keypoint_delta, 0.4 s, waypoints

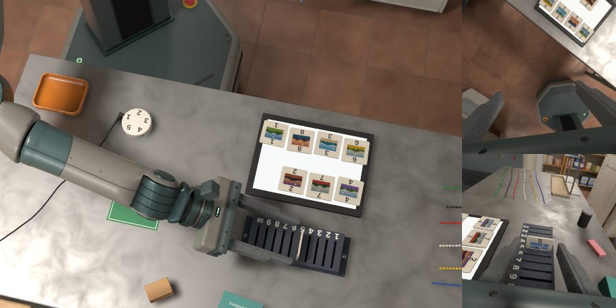R 93 1196 327, 89 42 -19, -21 0 -98, 64. L 173 975 740, 0 100 0, -84 0 -54, 128. Camera 1248, -1 92 38, 100 1 0

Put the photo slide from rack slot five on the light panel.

R509508498501499499501499499 L500500500500500500500500500
